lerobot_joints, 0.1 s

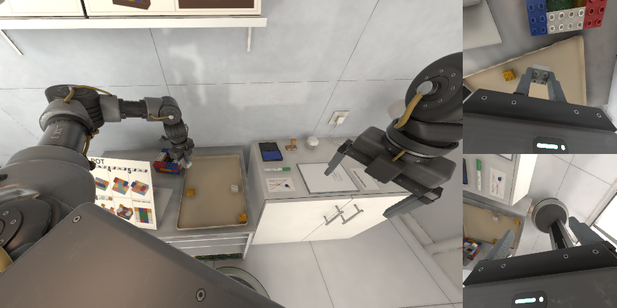R joints 135 24 -103 128 -68 36 -133, 381 -145 404, 0 0 -100, -51 -86 0, 110. L joints 91 56 -109 99 -71 -2 37, 485 423 109, 0 -1 -100, 100 -10 0, 30. Torso joints 752. Base. Camera 124 31 688, 63 27 -73, 39 -92 0
{"right_j1.pos": 135.2, "right_j2.pos": 24.1, "right_j3.pos": -102.5, "right_j4.pos": 128.4, "right_j5.pos": -68.1, "right_j6.pos": 36.1, "right_j7.pos": -132.9, "right_grip.pos": 100, "left_j1.pos": 90.8, "left_j2.pos": 55.8, "left_j3.pos": -109.3, "left_j4.pos": 99.4, "left_j5.pos": -71.2, "left_j6.pos": -2.3, "left_j7.pos": 37.3, "left_grip.pos": 28, "t1.pos": 751.7, "forward.pos": 0.0, "left.pos": 0.0, "turn_left.pos": 0.0}

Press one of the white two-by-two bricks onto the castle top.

{"right_j1.pos": 135.2, "right_j2.pos": 24.2, "right_j3.pos": -102.6, "right_j4.pos": 128.3, "right_j5.pos": -68.2, "right_j6.pos": 36.1, "right_j7.pos": -133.0, "right_grip.pos": 100, "left_j1.pos": 90.3, "left_j2.pos": 60.8, "left_j3.pos": -108.5, "left_j4.pos": 95.7, "left_j5.pos": -72.1, "left_j6.pos": -1.7, "left_j7.pos": 41.9, "left_grip.pos": 18, "t1.pos": 751.6, "forward.pos": 0.0, "left.pos": 0.0, "turn_left.pos": 0.0}
